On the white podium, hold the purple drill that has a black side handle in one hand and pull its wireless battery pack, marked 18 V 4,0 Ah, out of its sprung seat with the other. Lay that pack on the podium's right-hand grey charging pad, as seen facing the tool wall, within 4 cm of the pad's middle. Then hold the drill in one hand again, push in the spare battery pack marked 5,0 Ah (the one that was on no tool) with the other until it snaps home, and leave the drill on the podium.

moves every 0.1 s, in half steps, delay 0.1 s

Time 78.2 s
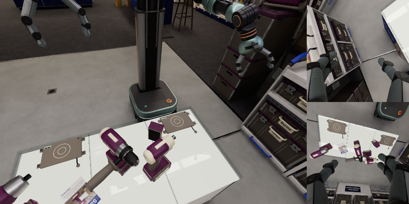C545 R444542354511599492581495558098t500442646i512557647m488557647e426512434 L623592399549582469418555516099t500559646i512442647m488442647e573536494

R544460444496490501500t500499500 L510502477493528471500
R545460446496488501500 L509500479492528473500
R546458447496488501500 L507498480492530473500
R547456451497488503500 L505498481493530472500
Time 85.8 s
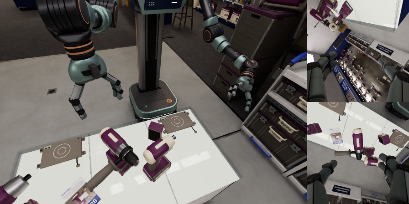C545 R465583330510599490568500573101t500441645i512558647m488558647e456544413 L609624377454527415579556475100t500559645i512442647m488442647e600588495

R500542504e502538499 L501540502e500540496
R499538503e501538497 L501538502e500540496
R500538504e502538499 L499538503e500540496
R500540504e502538499 L499540503e500540496
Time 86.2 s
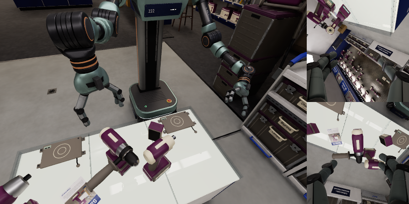C545 R465592330510599490568500573101t500441645i512558647m488558647e456553414 L609632377454527415579556475100t500559645i512442647m488442647e600597495

R501540504e502536499 L499540503e500538496
R501538502e501534497 L500538500e500538496
R501540502e501538497 L500540500e500540496
R499544503e502542499 L499544503e500544496
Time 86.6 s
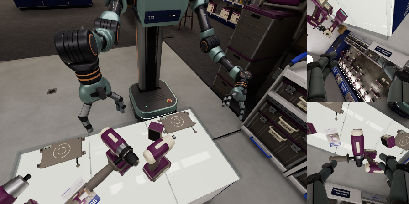C545 R465600330510599490568500573101t500441645i512558647m488558647e456561414 L609641377454527415579556475100t500559645i512442647m488442647e600605495

R500544504e502542499 L499544503e501544497
R500540504e502540499 L499540503e500542496
R500540504e502538499 L501540502e500542496
R499538503e501536497 L499536503e501542497
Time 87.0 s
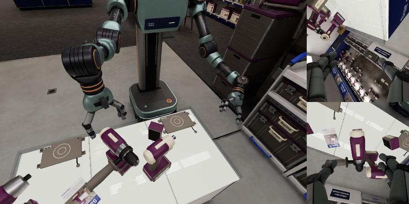C545 R465609330510599490568500573101t500441645i512558647m488558647e456570414 L609650377454527415579556475100t500559645i512442647m488442647e600615495

R499530503e501532497 L501530502e500542500
R499522503e501526497 L501522502e502534499
R501514504e501516497 L501514502e501522497
R501506502 L499506503e500508496
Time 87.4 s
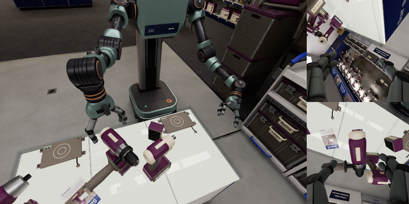C545 R465616330510599490568500573101t500441645i512558647m488558647e456578413 L609657377454527415579556475100t500559645i512442647m488442647e600623495

hold
hold
hold
R501518504499500498500t500502500
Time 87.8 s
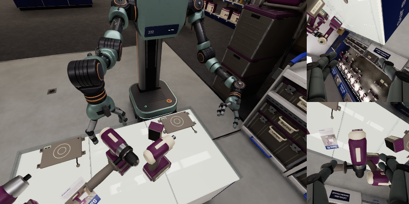C545 R465617330510599490568500573101t500441645i512558647m488558647e456579413 L609658377454527415579556475100t500559645i512442647m488442647e600625495

R501538502t500505500i500497500m500497500
R500560500t500502500i500498500m500498500
R501568497t500504501i500497501m500497501
R503574501t500498500i500499500m500499500
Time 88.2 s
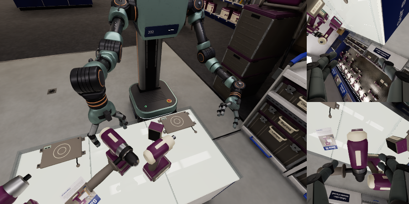C545 R465624330510599490568500573096t500444645i512557647m488557647e456582414 L609658377454527415579556475100t500559645i512442647m488442647e600625495

R501566502t500502500i500496500m500496500
R499548503t500502500
R500534504t500504500i500496500m500496500
R501516504t500503500i500497500m500497500
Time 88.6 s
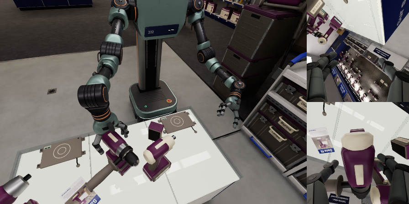C545 R465638330510599490568500573092t500445646i512553647m488553647e456585415 L609658377454527415579556475100t500559645i512442647m488442647e600625495

Rt500503500
Rt500504500i500496500m500496500
Rt500501500i500497500m500497500
Rt500503500i500495500m500495500
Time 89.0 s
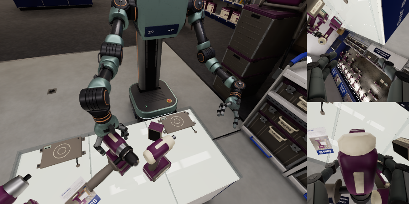C545 R466640330510599490568500573085t500449646i512550647m488550647e456585415 L609658377454527415579556475100t500559645i512442647m488442647e600625495

Rt500503500i500495500m500495500
Ri500495500m500495500
Rt500503500i500495500m500495500
Rt500503500i500495500m500495500
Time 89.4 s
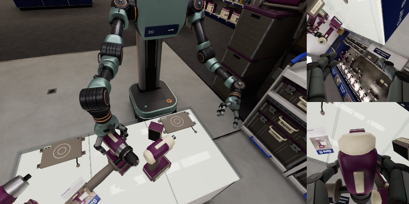C545 R466640330510599490568500573076t500452646i512544647m488544647e456585415 L609658377454527415579556475100t500559645i512442647m488442647e600625495

Rt500503500i500495500m500495500
Rt500503500i500495500m500495500
Rt500503500i500495500m500495500
Rt500505500i500495500m500495500
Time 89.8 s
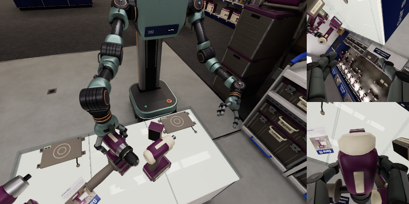C545 R466640330510599490568500573067t500455646i512539647m488539647e456585415 L609658377454527415579556475100t500559645i512442647m488442647e600625495

Rt500505500i500495500m500495500
Rt500505500i500495500m500495500
Rt500505500i500499500m500499500
Rt500505500m500501500
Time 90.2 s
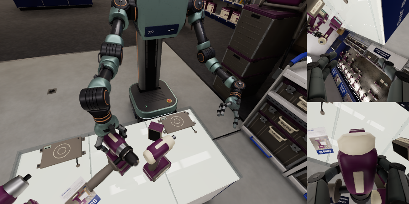C545 R466640330510599490568500573057t500461646i512535647m488535647e456586415 L609658377454527415579556475100t500559645i512442647m488442647e600625495

Rt500505500m500501500
Rt500505500
Rt500505500
Rt500505500
Rt500501500i500499500m500499500
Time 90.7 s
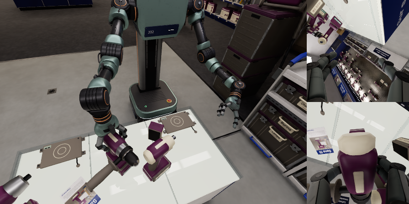C545 R466640330510599490568500573052t500468646i512536647m488536647e456585415 L609658377454527415579556475100t500559645i512442647m488442647e600625495

Rt500510497i500491498m500491498
Rt500520494i500483497m500483497
Rt500526491i500478495m500478495
hold
Rt500526491i500478495m500479495
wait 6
R499476503 L496490500500508494500
R501458502500500500500 L489482500499516487500
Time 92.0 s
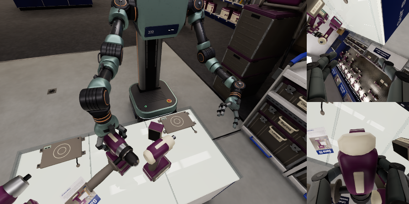C545 R466640330511599490568500573048t500469645i512534646m488534646e456585415 L609658377454527416579556475100t500559645i512442647m488442647e600625495

R503438501500502500500 L487472499502520482500
R508422503500508500500 L484470504501522480500
R515418511501518504500 L482464503500526478500
R527412513505528507500 L477464503501528476500
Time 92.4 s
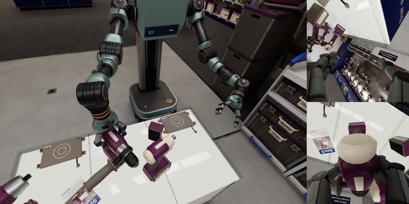C545 R466632329510599492571499570048t500469645i512533647m488534647e457583414 L605654376446534423581546463100t500559645i512442647m488442647e601623492

R538412515507534506500 L477460501503530475500
R549414520509538507500 L477460501503530475500
R560426528509538507500 L477460503503530475500
R570430530509538507500 L475460503502530473500
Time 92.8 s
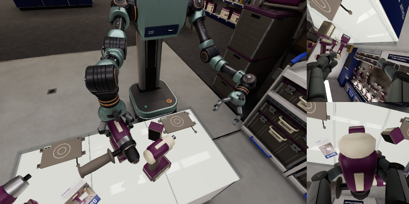C545 R474619332503600497586499551048t500469645i512533647m488534646e462577413 L600647376438546436578533447100t500559645i512442647m488442647e602618486

R577434536509538507500 L476458505504528473500
R583438540509538507500 L474458504505528474500
R590448548511538506500 L474456504504528473500
R594460553513538506500 L474456506502528473500
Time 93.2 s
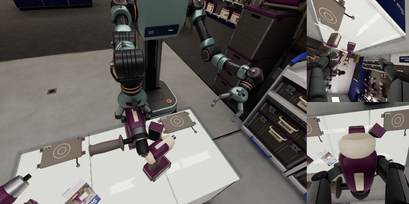C545 R490609338499600503597500526048t500469645i512533647m488534646e473570413 L595640376437560451571521433100t500559645i512442647m488442647e600613479

R598470558513538506500 L472456507502528473500
R599474560511538506500 L471456507504528473500
R604474558508538503500 L469456508504530473500
R605470553502538499500 L469456508504528473500
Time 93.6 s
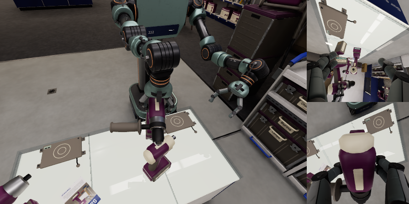C545 R510606349497599513600503500048t500469645i512533647m488534646e484566415 L589632377441573465560510420100t500559645i512442647m488442647e596607472

R603468543497538497500 L470456510502526473500
R593468534493538494500 L474458510503524475500
R580468524491538495500 L478464511503522480500
R568470520490538496500 L480470510502516484500
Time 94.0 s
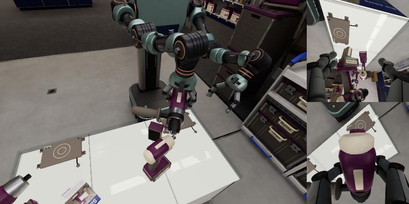C545 R531603356503599510596500473048t500469645i512533647m488534646e494564419 L584624378450583477545502411100t500559645i512442647m488442647e590600465

R560470521491540499500 L482472509503514486500
R552468527494540500500 L486474508502510488500
R541464529496540501500 L492482507502506493500
R537466528498540501500
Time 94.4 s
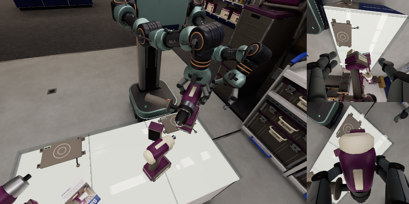C545 R543600359505600504585497448048t500469645i512533647m488534647e500564423 L581620379456588483537500407100t500559645i512442647m488442647e586596462

R534466527498540501500
R531464529499540503500
R526460528499540503500
R524458529499540503500
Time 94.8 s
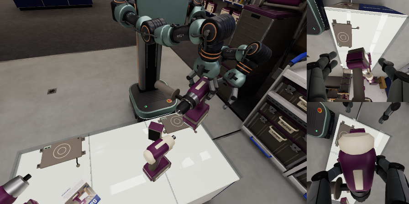C545 R551596363504600502567498426048t500469645i512533647m488534647e504562425 L581620379456588483537500407100t500559645i512442647m488442647e586596461

R521460531499536503500
R518464529500532504500
R510468526500524504500
R507470523499520503500
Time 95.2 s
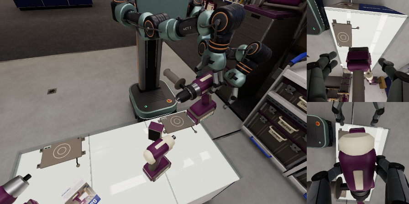C545 R556591368501600500545500411048t500469645i512533647m488534647e508556428 L581619379456588483537500407100t500559645i512442647m488442647e586596461

R504472520501514502500
R502474516501512502500
R499478513
R496482512500504500500
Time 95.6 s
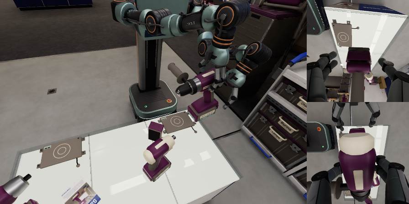C545 R558589369500600500537500407048t500469645i512533647m488534647e509553429 L581620379456588483537500407100t500559645i512442647m488442647e586596461

hold
hold
hold
hold
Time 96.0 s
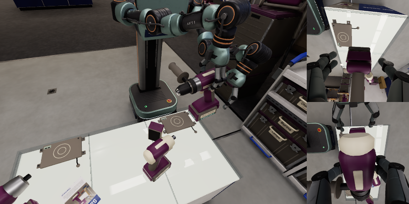C545 R558588370500600501536500407048t500469645i512533647m488534647e509553429 L581620379456588483537500407100t500559645i512442647m488442647e586596461

hold
L496496506
hold
hold
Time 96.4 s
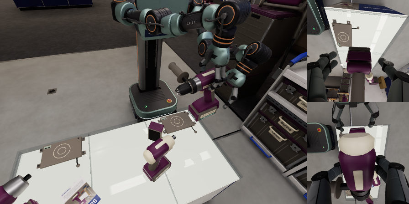C545 R558588370500600501536500407048t500469645i512533647m488534647e509553429 L581620380456588483537500407100t500559645i512442647m488442647e586596462

hold
L491494499499502498500
L485490495
L477490490499500498500
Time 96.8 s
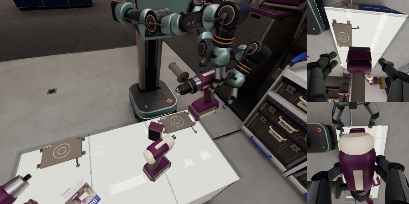C545 R558588370500600501536500407048t500469645i512533647m488534647e509553429 L580619379457589483536500407100t500559645i512442647m488442647e585595461

L470496490
L466500490499500498500
L469500493t500496500i500504500m500504500
L467500494t500494501i500504501m500504501
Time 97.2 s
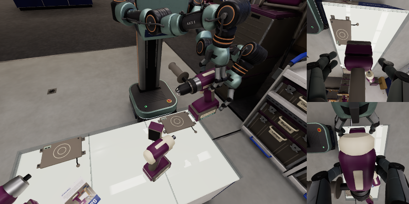C545 R558588370500600501536500407048t500469645i512533647m488534647e509553429 L575619376458589483536500407100t500559645i512442647m488442647e582594460

L469500493t500497500i500503500m500503500
L480498497t500495501i500505501m500505501
Lt500488500i500510500m500510500
L500496504t500501500i500501500m500501500
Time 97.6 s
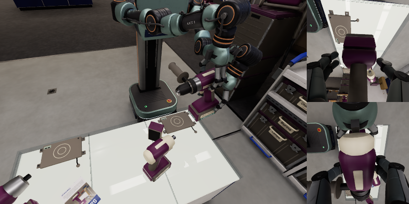C545 R558588370500600501536500407048t500469645i512533647m488534647e509553429 L570620374458589483536500407089t500553646i512447647m488447647e579593459

Lt500495500i500505500m500505500
Lt500502499i500504499m500504499
Lt500499499i500504499m500504499
Lt500498500i500504500m500504500
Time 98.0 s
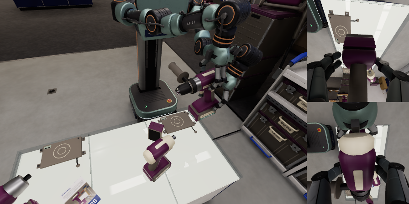C545 R558588370500600501536500407048t500469645i512533647m488534647e509553429 L570620374458589483536500407078t500549646i512453647m488453647e579593459

Lt500496500i500505500m500505500
Li500505500m500505500
Lt500497500i500505500m500505500
Lt500497500i500505500m500505500
Lt500496500i500505500m500505500
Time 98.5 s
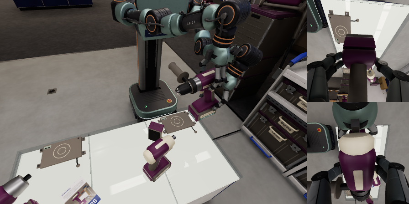C545 R558588370500600501536500407048t500469645i512533647m488534647e509553429 L570620374458589483536500407070t500546646i512459646m488459646e579593459

Lt500496500i500505500m500505500
Lt500495500i500499500m500505500
Lt500501500i500499500m500505500
Lt500499500i500502500m500501500
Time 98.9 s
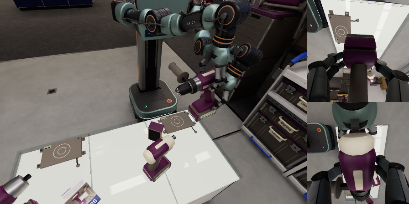C545 R558588370500600500536500407048t500469645i512533647m488534647e509553429 L570620374458589483536500407063t500542646i512460647m488464647e579593459

Lt500488499i500511499m500508499
Lt500477496i500518497m500516497
Lt500471493i500521496m500521495
hold
Lt500471492i500520496m500523494
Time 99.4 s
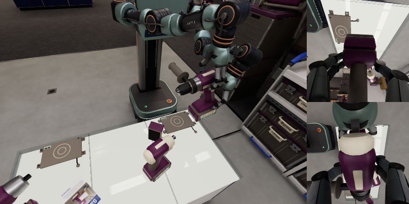C545 R558588370500600500536500407048t500469645i512533647m488533647e509553429 L570620374458589483536500407059t500540646i512464646m488465647e579593459

Lt500472493
Li500519497
hold
L495498504496500501500
L485502500494500511500
L474506495488500524500
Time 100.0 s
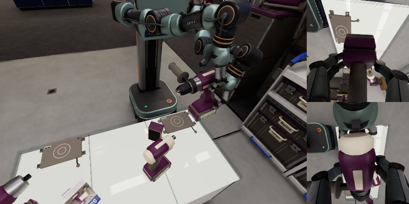C545 R558588370500600500536500407048t500469645i512533647m488533647e509553429 L570620374457589483537500407058t500540645i512465646m488465647e579593459

L469508493487500531500
L467506492485500532500
L462504491485500532500
R494486511 L465500492486500529500
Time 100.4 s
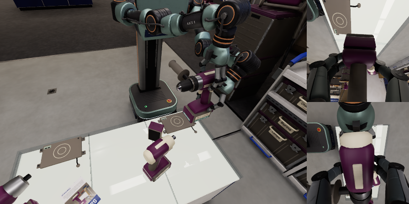C545 R558588369500600500536500407048t500469645i512533647m488533646e509553429 L563622372439576477537501407058t500540645i512465646m488465647e581598461

L477498496490500519500
hold
L495494504498500494500
L495492504502500488500
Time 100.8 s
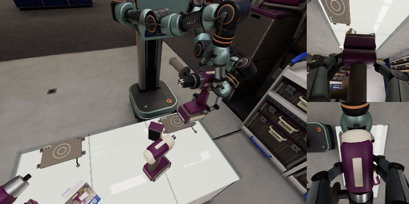C545 R558588369500600500536500407048t500469645i512533647m488533646e509553429 L560623370431568474537501407058t500540645i512465646m488465647e581599462

hold
L493494503
L482494498494500511500
L467494494488502524500
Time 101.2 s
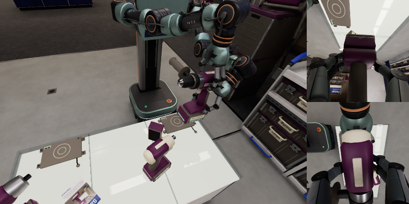C545 R557588369500600500536500407048t500469645i512533647m488533646e509553429 L559623370434571475537501407058t500540645i512465646m488465647e580598462

L460492490485502532500
L459490488484500534500
L459486488484500534500
L460482490484500534500
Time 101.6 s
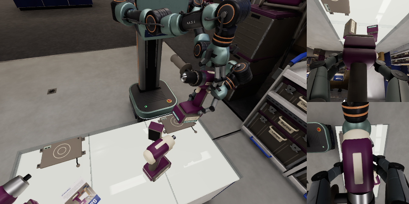C545 R557588369500600500536500407047t500469645i512533647m488533646e509553429 L552622367420552469536501407058t500540645i512465646m488465647e581601463

L460478490484500534500
L460476490484500534500
L460472490484500534500
L462470491485498532500
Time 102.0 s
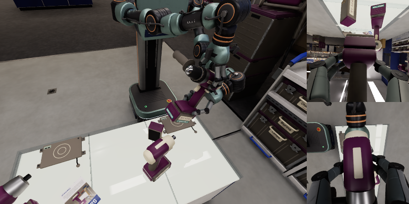C545 R557587369500600500536500407047t500469645i512533647m488533646e509553429 L546620365412532466536501407058t500540645i512465646m488465647e580601463

L474474495489498521500
L487480501
L493484505497500497500
L495482504499500492500
